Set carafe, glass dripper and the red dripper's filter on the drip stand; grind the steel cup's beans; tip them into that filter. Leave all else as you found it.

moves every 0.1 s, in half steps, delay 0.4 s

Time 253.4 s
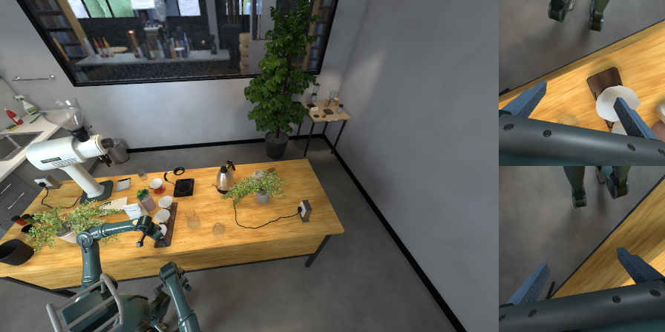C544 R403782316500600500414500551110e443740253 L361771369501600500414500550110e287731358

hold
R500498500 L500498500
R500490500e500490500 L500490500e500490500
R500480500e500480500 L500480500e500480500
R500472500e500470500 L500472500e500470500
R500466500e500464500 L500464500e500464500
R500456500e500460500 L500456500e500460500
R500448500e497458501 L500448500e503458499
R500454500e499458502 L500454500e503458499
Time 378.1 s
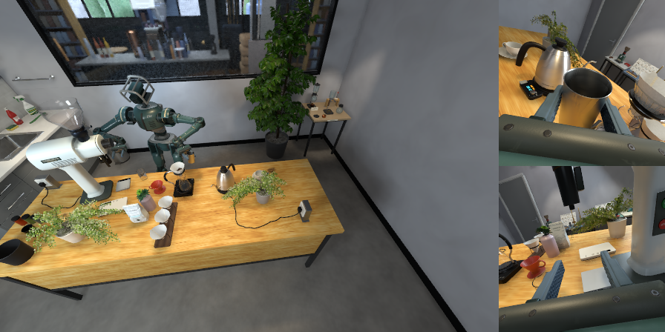C544 R211763551528508404404500472060e127757635 L383758538572523434435486425057e382730637

L591548533503492497500
L589548532505492498500
L591548533505492498500
L591548533505492498500
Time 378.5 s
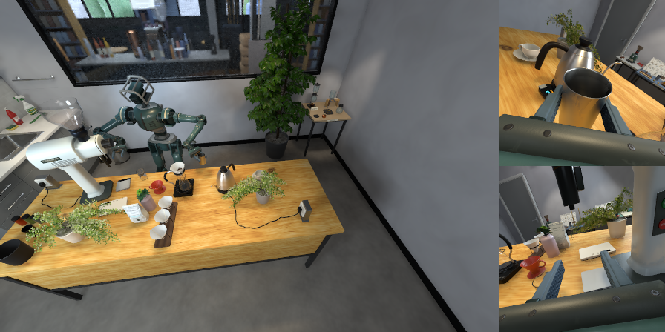C544 R211763551528508404404500472060e127757635 L403768545576523439439491421057e383730646

L590548534505492498500
L588548534505492498500
L586548533505492498500
L584550532505492498500
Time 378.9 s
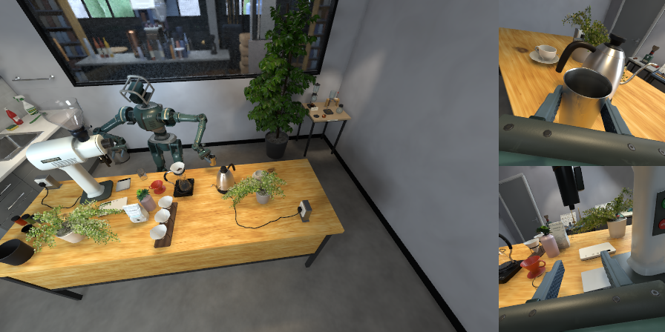C544 R211763551528508404404500472060e127757635 L421777551579524444443494418057e384730648

L572552524503494499500
L556554512503496499500
L534552502e493520453
L517546497e489516456
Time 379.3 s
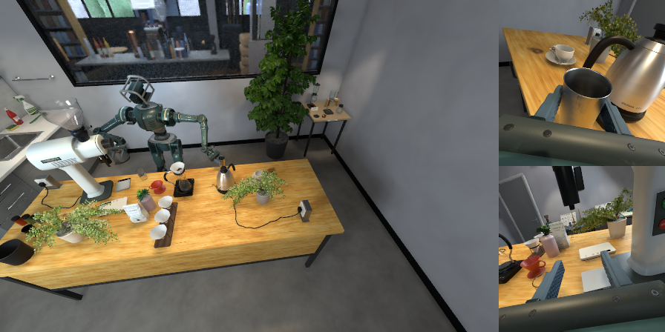C544 R211763551528508404404500472060e127757635 L442790559583525450449499414057e383731645

L506530496
L502520501
hold
hold
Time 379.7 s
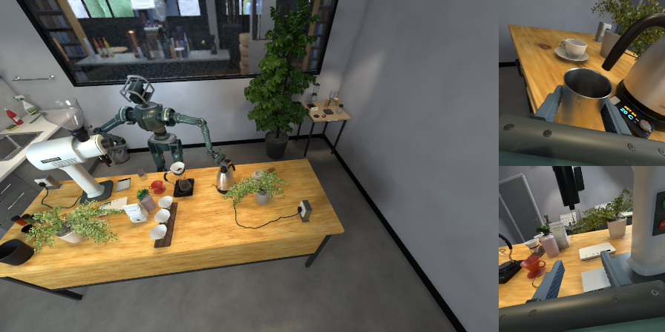C544 R211763551528508404404500472060e127757635 L451801560584525451450500414057e381735636

hold
L500502500
L500504500
L498508499
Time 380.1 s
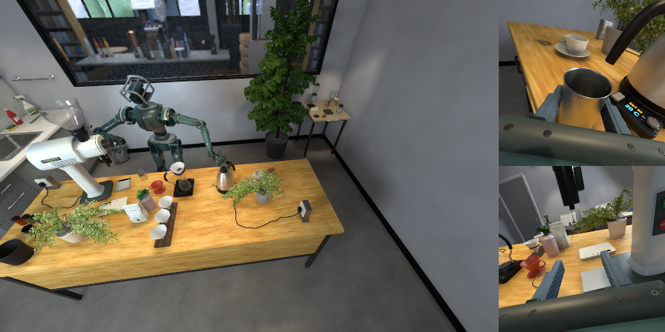C544 R211763551528508404404500472060e127757635 L451803560584525451450500413057e381737635

L498508499
L500508500
L500500500
hold
hold
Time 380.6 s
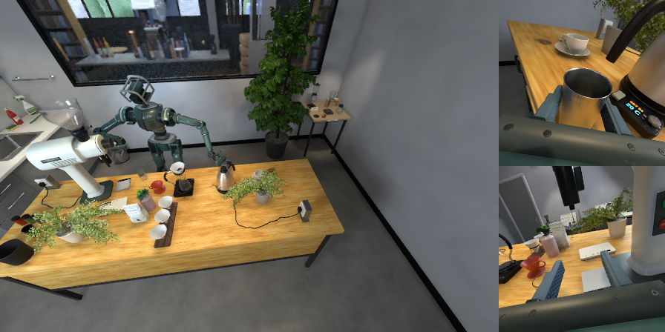C544 R211763551528508404404500472060e127757635 L451804560584524451450500413057e380737634

hold
hold
hold
L501500498500500500523
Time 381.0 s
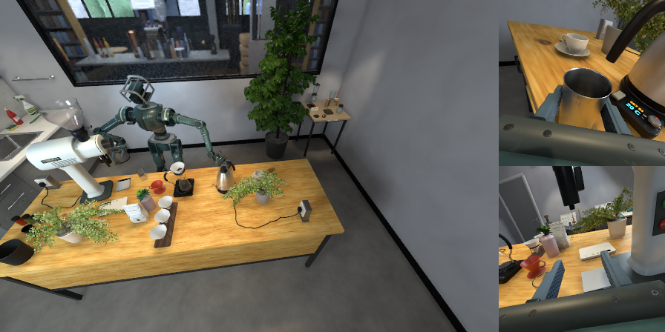C544 R211763551528508404404500472060e127757635 L451804560584525451450500413057e381737634

hold
hold
hold
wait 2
L495498502
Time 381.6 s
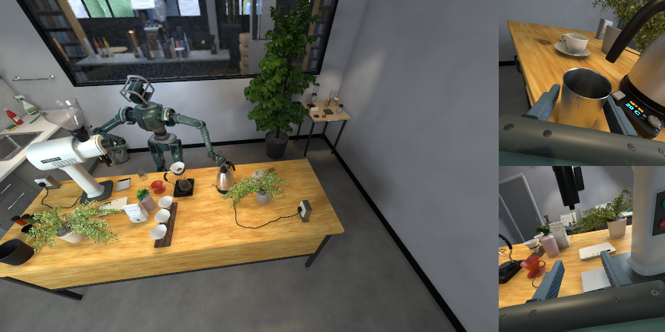C544 R211763551528508404404500472060e127757635 L451804559584525451450500413074e381737634

L488496508
L474490514
L456484524
L443476533
L434466538
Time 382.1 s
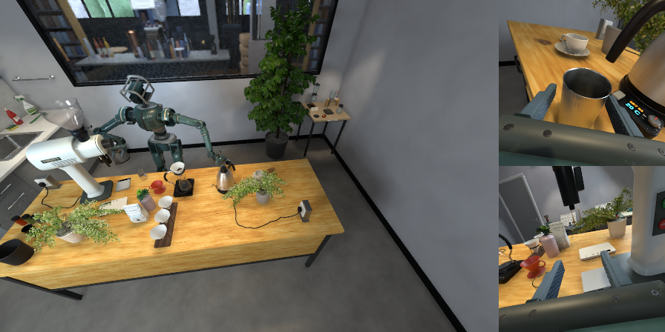C544 R211763551528508404404500472060e127757635 L451804560584525451450500413080e381737635

L432458537
L436454535
L447458529
L465470519
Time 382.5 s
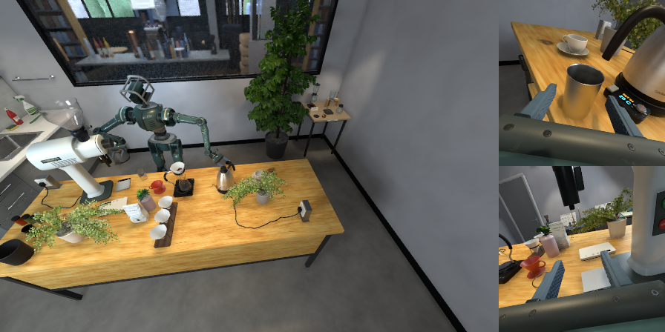C544 R211763551528508404404500472060e127757635 L440800566584525452450500413080e384732646

L482482511
hold
hold
hold
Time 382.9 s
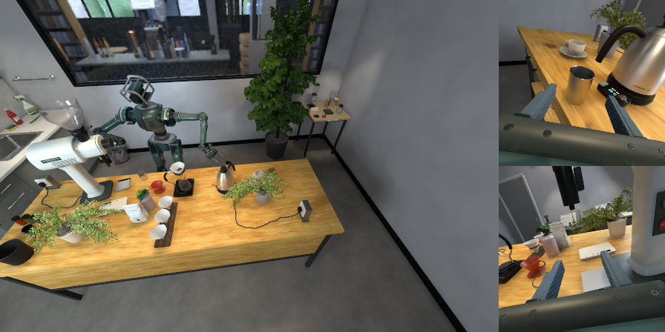C544 R211763551528508404404500472060e127757635 L428791573584525452450500413080e384728657

L498500499
hold
hold
hold
hold
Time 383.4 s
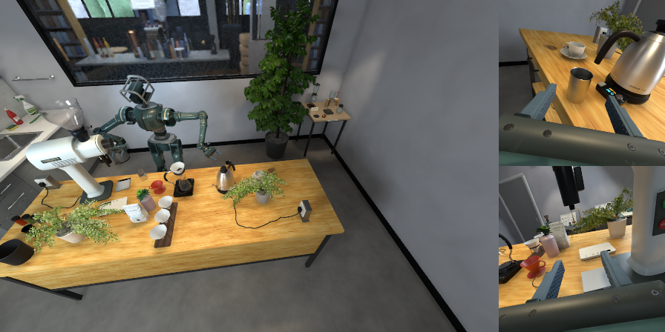C544 R211763551528508404404500472060e127757635 L426789574584525452450500413080e384727658

hold
hold
hold
hold
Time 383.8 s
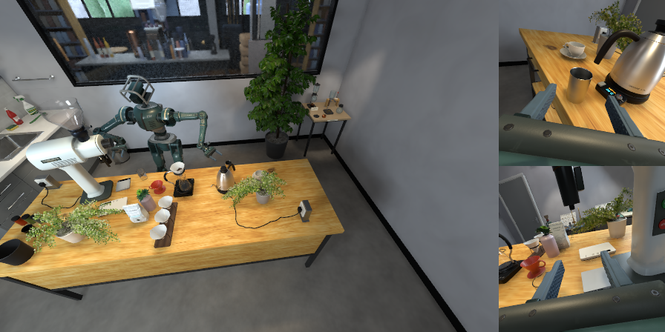C544 R211763551528508404404500472060e127757635 L426789574584525452450500413080e384727658

hold
hold
hold
hold
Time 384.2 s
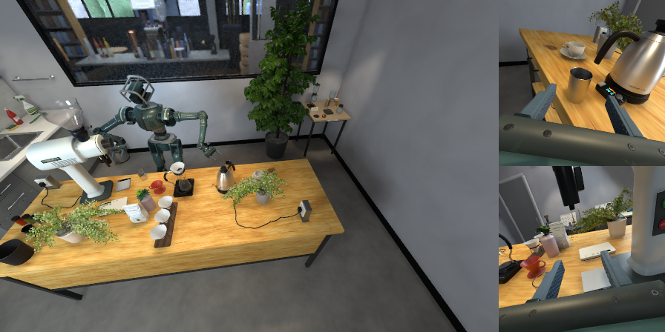C544 R211763551528508404404500472060e127757635 L426789574584525452450500413080e384727658

done
